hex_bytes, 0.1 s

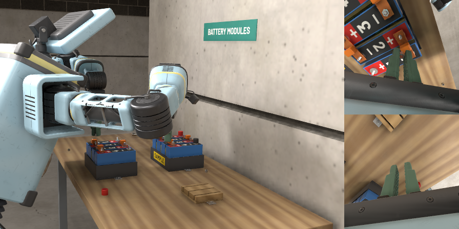R -5 297 1261, 0 100 0, -10 0 -100, 13. L -292 348 1523, 0 100 1, -96 -1 29, 9. Base. Camera 495, 0 17 98, 100 -3 0

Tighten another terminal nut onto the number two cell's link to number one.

800800800800800800E2284E7ED813804806752FED800800800
